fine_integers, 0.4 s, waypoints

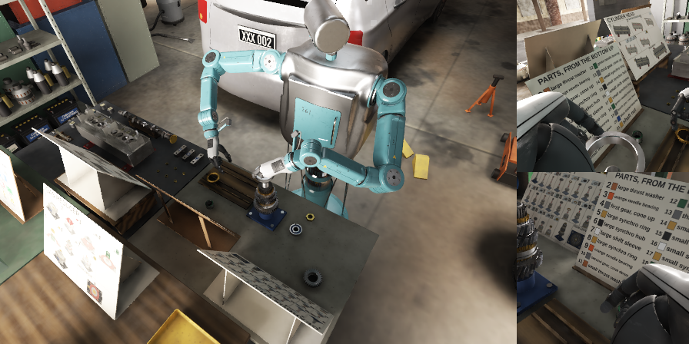R 402 -280 131, -12 48 -87, 97 24 0, 40, tips 15 9 124, 15 85 126, 6 43 74. L 454 -35 277, -28 -47 -84, -86 52 0, 44, tips 15 -8 124, 15 -89 126, 6 -45 63. Base. Camera 1075 396 1105, -54 -40 -74, -56 83 -4
40230,-28011,13134,-16649,-21197,-4437,3965,1516,942,12448,1503,8479,12555,648,4335,7395,45394,-3492,27703,12821,-22748,3857,4402,1505,-766,12446,1532,-8874,12574,614,-4462,6268,0,0,0

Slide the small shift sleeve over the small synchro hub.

40219,-27946,13140,-16649,-21197,-4437,3956,1511,944,12451,1506,8460,12555,649,4336,7407,45287,-3187,23152,12855,-22822,3808,2935,1611,-3213,12143,1663,-6371,12371,616,-4467,6263,3,-11,-2
